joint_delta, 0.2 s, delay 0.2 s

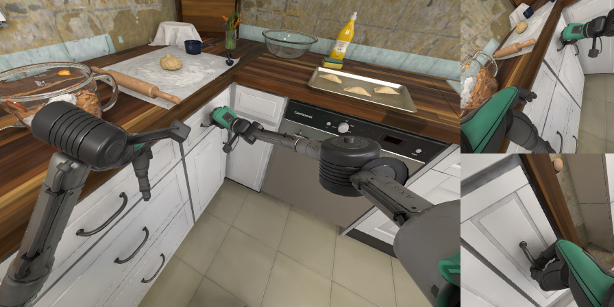R joints 79 26 -95 40 56 19 10, 804 -181 2, 71 12 -69, 54 54 65, 0, tips 15 44 123, 21 51 125, 8 50 125, -13 59 122, -28 49 109. L joints 43 12 -35 127 7 -115 39, 470 57 128, 0 0 -100, -100 0 0, 96, tips 15 12 123, 21 -106 124, 4 -106 125, -13 -107 122, -28 -104 102. Torso joints 185. Camera 173 -27 458, 67 -25 -70, -30 -95 6

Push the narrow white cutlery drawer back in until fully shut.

R504489495487496500510500t506538474i498476487m497490494r501494498l500500500 L498502502502500500500500
